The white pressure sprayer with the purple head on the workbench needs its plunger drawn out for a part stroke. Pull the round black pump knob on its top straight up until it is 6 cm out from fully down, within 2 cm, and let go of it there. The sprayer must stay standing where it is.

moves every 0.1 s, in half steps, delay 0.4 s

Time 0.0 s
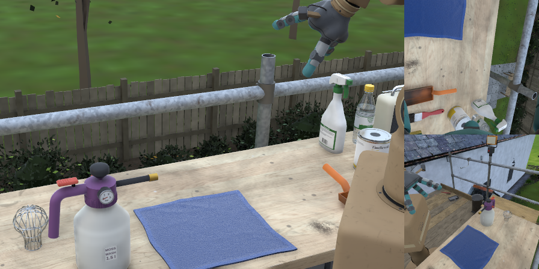C525 R560592571451581532501464593133t500420620i570540620m430540620e626518459

hold
R487502494t500504500i497498500m503498500
R463506485498498499500t500507500i494496500m506496500
R437510476497494497500t500510500i492495500m508495500
R416514470497494497500t500510499i491495499m509495499
R404516465497494497500t500511499i491495499m509495499
R401516462495492496500t500511499i491495499m509495499
R403518464494492498500t500511500i491495500m509495500
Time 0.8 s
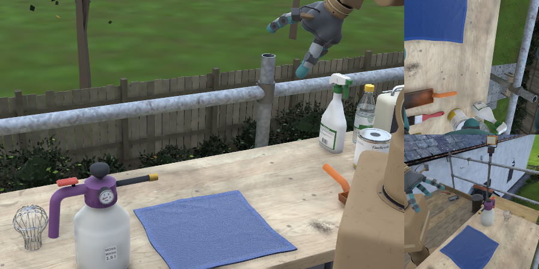C525 R555593569452582531499464593129t500425620i565537620m435537620e628517461

R402520465494492498500t500511500i490494500m510494500
R402520465494492498500t500511500i490494500m510494500
R403520464495494496500t500502500i499499500m501499500
R403522464495494496500t500509499i489494499m511494499
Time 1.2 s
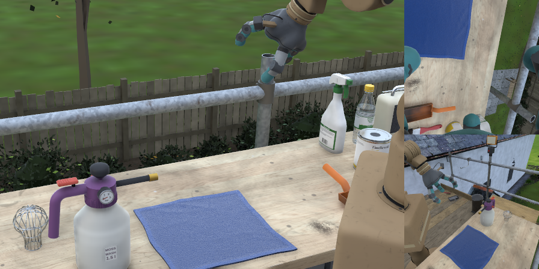C525 R534597561453584526494467594104t500438619i554531619m446531619e631513475

R403524464496492499500t500502500i498499500m502499500
R403526464496492499500t500504500i496498500m504498500
R404528465495492496500t500508499i490494498m510494498
R405530468495492496500t500517496i480488493m520488493
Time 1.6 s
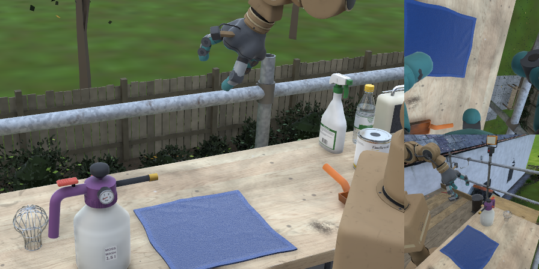C525 R512602554454586522489470595085t500448619i546527620m454527620e620508491

R406534469494492498500t500503500i496498500m504498500
R408538470494494498500t500494502i507504502m493504502
R409540469495494496500
R412548471497494497500t500494501
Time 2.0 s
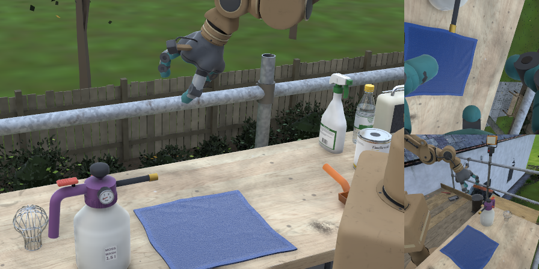C525 R491608546455588517483473595067t500456619i538522619m462522619e602508501

R415554474
R424560479
R439564483
R456558490
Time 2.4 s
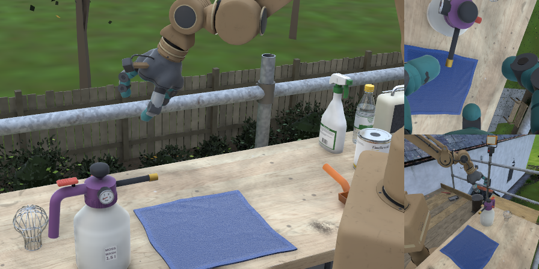C525 R470617539457589512478477595070t500454620i539522620m461522620e581513506

R476546498
R490528500
R499510502
R502500501
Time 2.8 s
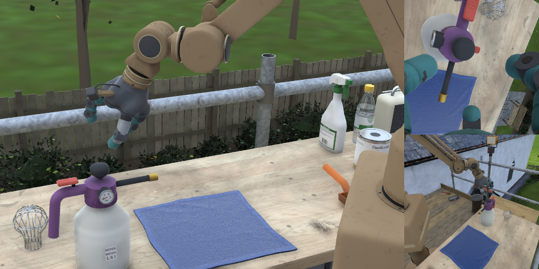C525 R454631535457589511477477595074t500453620i541524620m459524620e562522509

hold
hold
hold
hold
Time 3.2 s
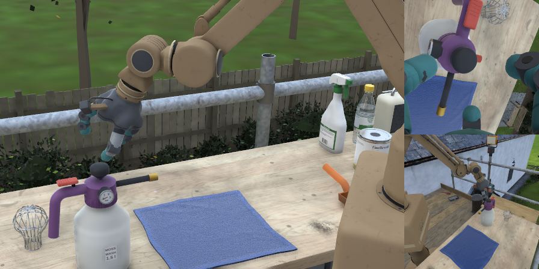C525 R452636535457589511477477595074t500452620i541524620m459524620e556527510

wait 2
R496518505t500502500i498499500m502499500
R491540508t500505500i495497500m505497500
R485554508t500505500
R485560508t500505500i495497500m505497500
R488552505t500505500i495497500m505497500
R492538504t500505500i495497500m505497500
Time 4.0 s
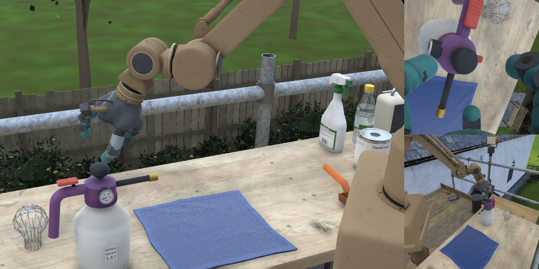C525 R452639535456589511477477595073t500453620i540523620m460523620e555528510

R496524502t500505500i495497500m505497500
R497514500t500505500i495497500m505497500
Rt500505500i495497500m505497500
R500500500t500505500i495497500m505497500
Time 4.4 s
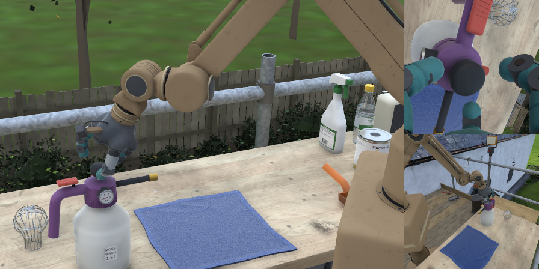C525 R448651537456589511477477595060t500460620i535520620m465520620e547535512

Rt500505500i495497500m505497500
Rt500505500i495497500m505497500
Rt500505500i495497500m501500500
Rt500505500i495497500m500500499
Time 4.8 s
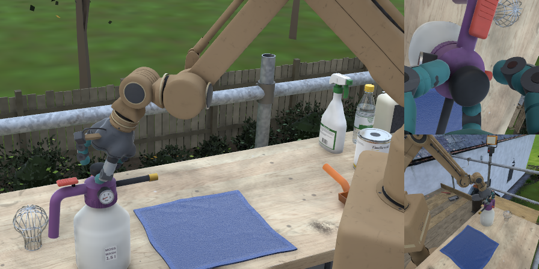C525 R448654537457589511477477595047t500466620i529517620m471517620e545538513

Rt500500499i495497500
Rt500499499i494497499
Rt500507497i493496496m508495496
Rt500515493i485491488m518490490
